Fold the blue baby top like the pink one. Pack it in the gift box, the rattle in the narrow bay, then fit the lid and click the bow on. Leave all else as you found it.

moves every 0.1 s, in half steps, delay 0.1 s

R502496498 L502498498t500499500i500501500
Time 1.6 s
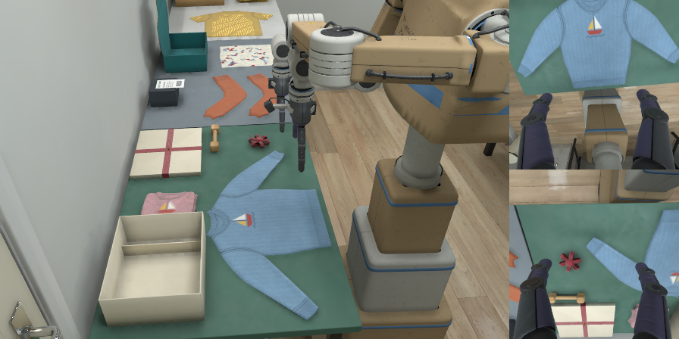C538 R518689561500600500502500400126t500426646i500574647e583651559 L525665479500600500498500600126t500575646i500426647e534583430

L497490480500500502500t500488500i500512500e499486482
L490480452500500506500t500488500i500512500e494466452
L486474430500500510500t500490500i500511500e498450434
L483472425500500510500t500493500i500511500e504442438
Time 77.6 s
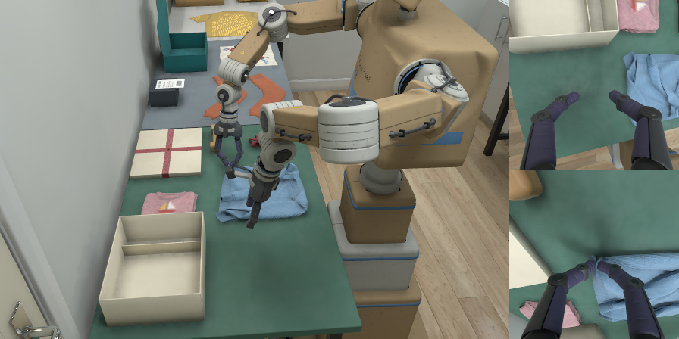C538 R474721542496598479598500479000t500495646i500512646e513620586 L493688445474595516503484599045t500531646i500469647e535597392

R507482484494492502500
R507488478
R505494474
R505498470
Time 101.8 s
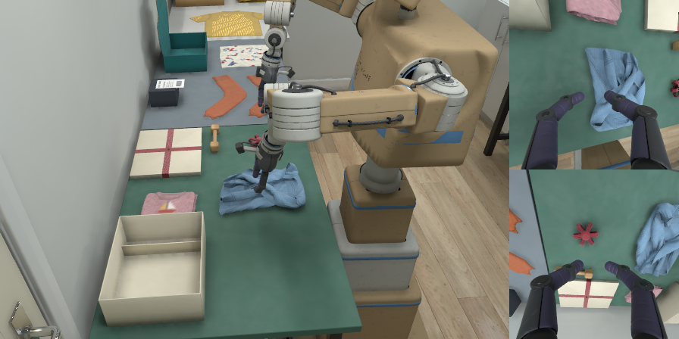C538 R504688574481598491516494401032t500475646i500524646e531598626 L499696485475594523494474596030t500524646i500477647e518606420

R536526433488506496500 L548514512498506496500
R536526435490506494500 L546514512498506496500
R536528433490506494500 L549514514500506494500
R534528431488506496500 L549514514500506494500
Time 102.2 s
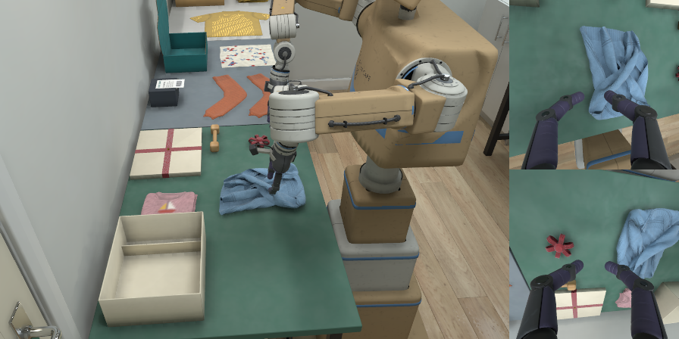C538 R511695560484598485511487402032t500475646i500524646e524603618 L509699488479595523498476597030t500524646i500477647e517608424

R536528431488504496500e472532455 L549512514498506494500
R536528433488504496500e476530455 L546512512498506494500
R532526437490506496500 L546512512500506496500
R521514459 L530508507500504498500
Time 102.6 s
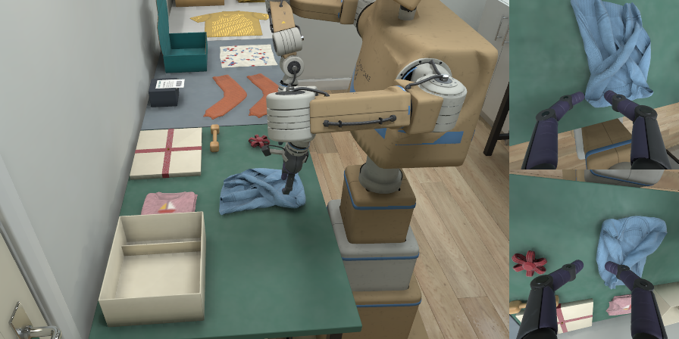C538 R518701545486596478507478403032t500475646i500524646e518610608 L519702491484596523501477597030t500524646i500477647e516611429

R510502486
R504498498498500500500
hold
hold
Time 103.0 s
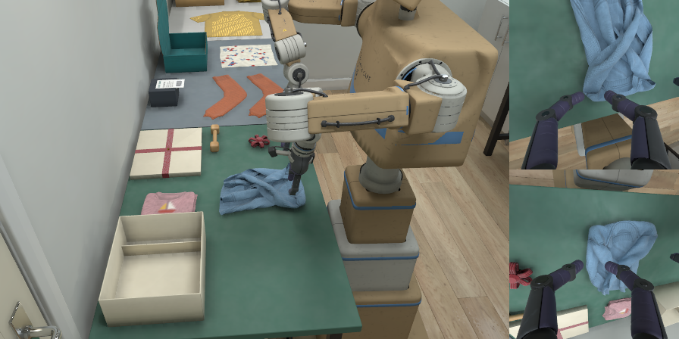C538 R520704539487596475505476403032t500475646i500524646e516613603 L522704492486596523502477597030t500524646i500477647e515612431

hold
hold
R516514487510500500500t500499500i500501500 L516516509490498500500t500503500i500497500e494500546
R527532475520502499500 L531536517480496499500
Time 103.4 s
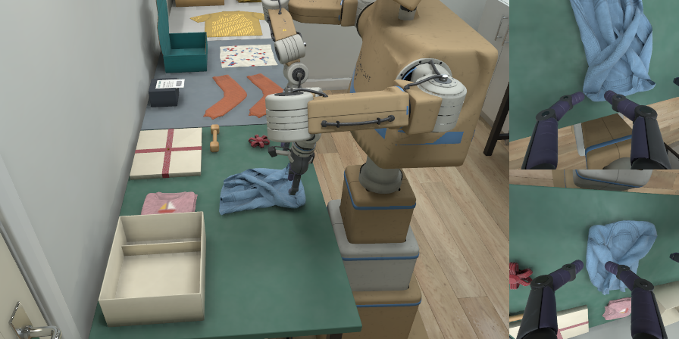C538 R520704540487596476505476403032t500475646i500524646e516613604 L523704492486596523502477597030t500524646i500477647e515612431

R531540471524504501500 L535544521476496499500
R529536471522504501500 L533542519478498501500
R521530481514502502500 L522536511
R510526494 L510530504496498502500
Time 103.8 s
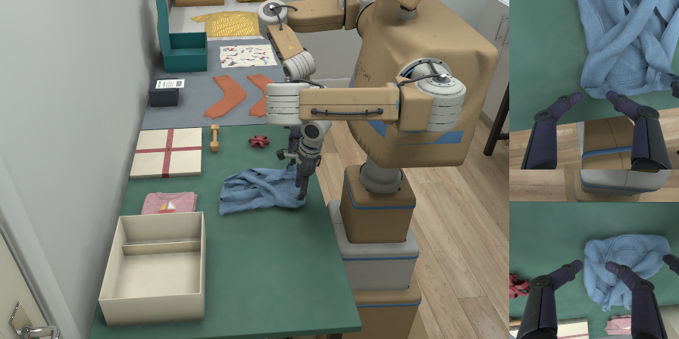C538 R526712534487599491503491400034t500475646i500525646e513617582 L529714496486599507500493600036t500527646i500474647e516616450

R502524500 L502526500
R500522500 L502524500500500500500
R502522500 L502526500
R504522500 L502524498
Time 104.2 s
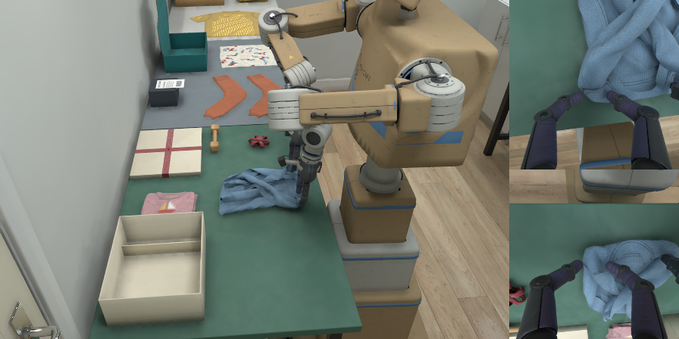C538 R526718534486599492503493400034t500475646i500525646e513622579 L530720496486599506499494600036t500527646i500474647e517622453

R504514500 L502514500
hold
hold
hold
hold
